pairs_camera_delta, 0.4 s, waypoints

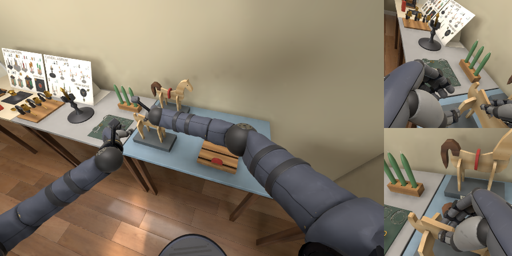R -233 -50 745, -63 38 67, 28 -70 66, 4, tips 14 37 125, 21 56 124, 4 56 125, -12 59 122, -28 70 109. L -278 5 620, 27 -21 94, 93 30 -20, 24, tips 15 -27 124, 21 -67 125, 4 -66 125, -12 -67 122, -27 -69 110. Base. Camera 691, 0 -67 -74

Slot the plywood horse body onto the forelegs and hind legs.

R: position x=-1 y=+6 z=+7 rotation rx=-0.1 ry=+0.0 rz=+0.4 grip=-4 thumb thumb_x=-1 thumb_y=+15 thumb_z=-5 index index_x=+0 index_y=-6 index_z=-2 middle middle_x=+1 middle_y=-8 middle_z=-4 ring ring_x=+0 ring_y=+1 ring_z=+0 little little_x=+0 little_y=+0 little_z=+0 | L: position x=+0 y=+0 z=+0 grip=+1 thumb thumb_x=+0 thumb_y=+0 thumb_z=+0 index index_x=+0 index_y=+0 index_z=+0 middle middle_x=-1 middle_y=-1 middle_z=-1 ring ring_x=+0 ring_y=-1 ring_z=+0 little little_x=+0 little_y=+0 little_z=+0
